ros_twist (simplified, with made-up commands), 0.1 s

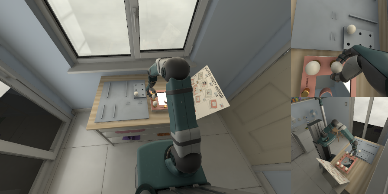R 555 44 845, -38 -47 -80, 50 62 -60, 43, tips 15 18 125, 24 76 126, 6 76 125. Base. Head -5 52. Camera 15 166 1528, 61 -6 -79, -9 -100 0

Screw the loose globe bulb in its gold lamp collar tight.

twist: {linear: {x: -0.005, y: 0.000, z: -0.002}, angular: {x: 0.01, y: 0.00, z: 2.10}}
gripper: {position: 0.043}
thumb: {thumb_x: 0.000, thumb_y: 0.000, thumb_z: 0.000}
index: {index_x: 0.000, index_y: 0.000, index_z: 0.000}
middle: {middle_x: 0.000, middle_y: 0.000, middle_z: 0.000}
cmd_vel: {linear: {x: 0.000, y: 0.000}, angular: {z: 0.00}}
head: {pan: 0.00, tilt: 0.00}
